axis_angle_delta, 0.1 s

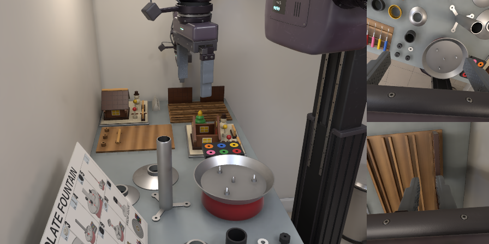R 196 -632 145, 0 1 -100, -27 -96 -1, 24. L 474 169 427, 0 0 -100, 0 -100 0, 110. Base. Camera 741 804 665, -32 -84 -43, -93 36 0

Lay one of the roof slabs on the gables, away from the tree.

right position: -0.3 -1.5 -1.0; rotation: -0.78 0.07 0.62 0.4
left position: 0.0 0.0 0.0; rotation: -0.99 0.12 -0.12 0.1
base: 0.0 0.0 0.0
